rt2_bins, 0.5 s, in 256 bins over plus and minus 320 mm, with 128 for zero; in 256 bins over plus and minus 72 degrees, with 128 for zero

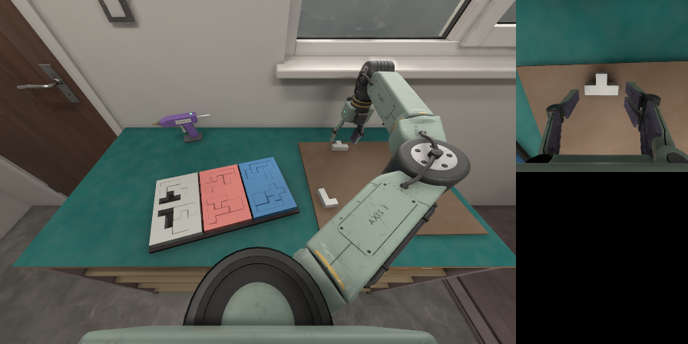R 789 -350 65, 1 0 -100, -2 -100 0, 75. Base. Head 0 50. Camera 233 0 517, 64 0 -77, 0 -100 0

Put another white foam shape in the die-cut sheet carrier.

0 128 128 119 128 129 128 95 128 128 128 128 128
